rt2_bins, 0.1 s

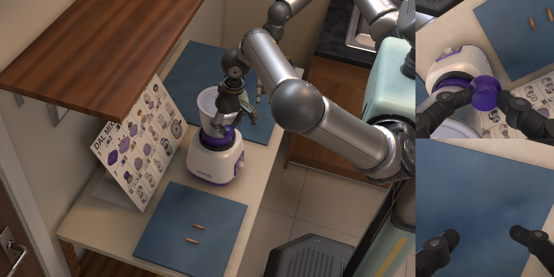R 465 -268 164, 0 -1 -100, -29 96 -1, 49, tips 0 -34 144, 23 103 129, 0 33 147, -23 101 130. L 487 147 332, 1 0 -100, 57 82 0, 19, tips 0 19 143, 23 -78 145, 0 -18 145, -23 -79 145. Base. Camera 289 1053 1291, 18 -65 -74, -95 -32 5

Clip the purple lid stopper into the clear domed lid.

0 128 128 128 128 128 128 154 128 128 128 128 128 128 128 128 128 128 128 128 136 112 139 128 128 128 247 128 128 128 128 128 128 128 128 128 128 128 128 128 128 128
